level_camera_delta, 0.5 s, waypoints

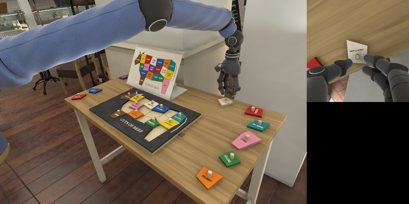R 334 472 862, 0 100 0, -24 0 97, 24, tips 0 -24 177, 15 22 178, -15 22 178. Base. Camera 529, -5 49 87, 100 10 0

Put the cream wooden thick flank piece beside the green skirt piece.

R500511498500500500488t500505500i500495500m500493500 B500500500
